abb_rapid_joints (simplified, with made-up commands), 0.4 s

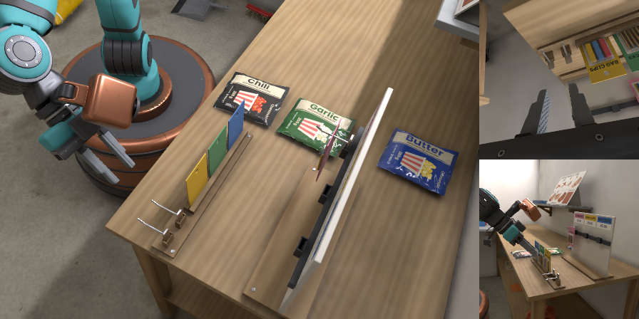R joints 10 -4 114 50 54 -80, 693 24 155, 48 54 -69, -71 70 5, 28. Camera 1066 125 730, -53 15 -83, 17 98 7
MoveAbsJ [10.5,-4.4,114.5,50.3,53.7,-80.2], v10, fine, tool0;
g_MoveTo 27.9;

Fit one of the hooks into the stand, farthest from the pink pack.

MoveAbsJ [10.9,-0.1,117.1,62.3,53.4,-98.4], v150, fine, tool0;
